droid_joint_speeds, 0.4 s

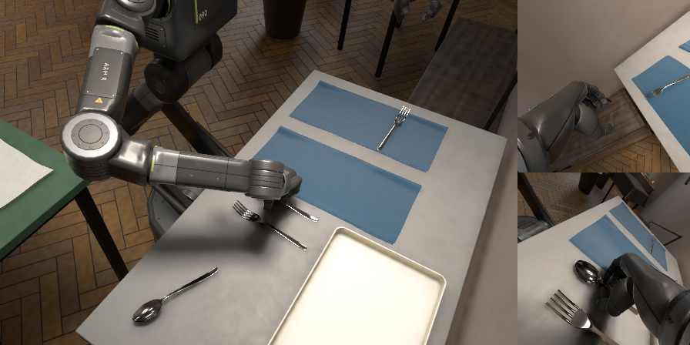R joints 59 63 -74 94 111 -64 -76, 406 -270 5, -1 0 -100, -7 100 0, 5, tips 17 31 106, 18 59 108, 6 44 74, -10 40 66, -21 39 60. L joints 60 47 -28 104 53 -97 27, 529 300 244, 0 0 -100, -100 6 0, 39, tips 15 -20 124, 21 -74 125, 4 -74 125, -12 -75 122, -27 -77 109. Torso joints 282. Base. Camera 640 -800 767, -30 58 -75, 88 48 1

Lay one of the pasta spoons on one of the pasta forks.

[0.00, 0.00, 0.00, 0.00, 0.00, 0.00, 0.00, 1.00, 0.000, 0.009, 0.000, 0.002, -0.014, 0.001, 0.000, 0.000, 0.000, 0.000, 0.000, 0.000, 0.000, 0.000, 0.000, 0.00, 0.00, 0.00, 0.00, 0.00, 0.00, 0.00, 0.59, 0.000, 0.000, 0.000, 0.000, 0.000, 0.000, 0.000, 0.000, 0.000, 0.000, 0.000, 0.000, 0.000, 0.000, 0.000, 0.000, 0.000, 0.000, 0.000]
